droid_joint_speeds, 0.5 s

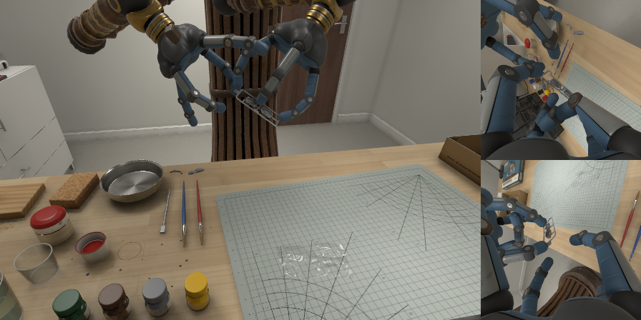R joints 60 65 -76 105 89 -67 165, 742 -177 228, 29 66 -70, -49 -52 -70, 195, tips 0 -141 158, 37 0 179, 0 140 161, -37 0 179. L joints -60 80 86 95 -38 -103 -47, 772 -100 232, 23 -63 -74, -89 17 -42, 0, tips 0 -34 123, 60 0 180, 0 -20 179, -60 0 180. Torso joints 375. Camera 1332 -232 434, -84 12 -54, 15 99 -1

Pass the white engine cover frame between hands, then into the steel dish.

[-0.20, 0.04, 0.00, -0.12, -0.05, 0.08, 0.07, 0.00, 0.000, 0.000, 0.000, 0.000, 0.000, 0.000, 0.000, 0.000, 0.000, 0.000, 0.000, 0.000, 0.00, 0.00, 0.00, 0.00, 0.00, 0.00, 0.00, 1.00, 0.000, 0.000, 0.000, 0.000, 0.000, 0.000, 0.000, 0.000, 0.000, 0.000, 0.000, 0.000, 0.001]
